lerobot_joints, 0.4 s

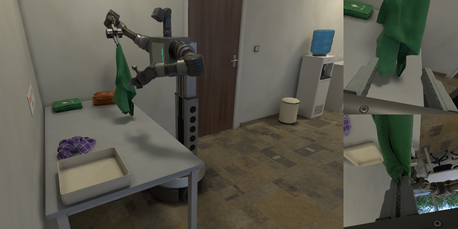R joints 126 37 -88 116 -44 33 110, 424 -36 1349, 0 71 -71, -100 0 0, 3. L joints 76 72 -88 123 -26 31 62, 414 205 1105, 0 -92 -38, -100 0 0, 66. Torso joints 811. Base. Camera 893 1627 1454, -44 -82 -36, -88 48 -2
{"right_j1.pos": 125.6, "right_j2.pos": 36.7, "right_j3.pos": -88.0, "right_j4.pos": 116.4, "right_j5.pos": -44.1, "right_j6.pos": 32.9, "right_j7.pos": 109.8, "right_grip.pos": 2, "left_j1.pos": 75.9, "left_j2.pos": 72.4, "left_j3.pos": -88.1, "left_j4.pos": 123.2, "left_j5.pos": -26.4, "left_j6.pos": 31.1, "left_j7.pos": 62.3, "left_grip.pos": 60, "t1.pos": 810.8, "forward.pos": 0.0, "left.pos": 0.0, "turn_left.pos": 0.0}

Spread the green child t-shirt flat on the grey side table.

{"right_j1.pos": 125.6, "right_j2.pos": 36.8, "right_j3.pos": -87.9, "right_j4.pos": 116.4, "right_j5.pos": -44.1, "right_j6.pos": 32.9, "right_j7.pos": 109.7, "right_grip.pos": 0, "left_j1.pos": 75.9, "left_j2.pos": 72.4, "left_j3.pos": -88.1, "left_j4.pos": 123.2, "left_j5.pos": -26.4, "left_j6.pos": 31.1, "left_j7.pos": 62.3, "left_grip.pos": 60, "t1.pos": 810.8, "forward.pos": 0.0, "left.pos": 0.0, "turn_left.pos": 0.0}
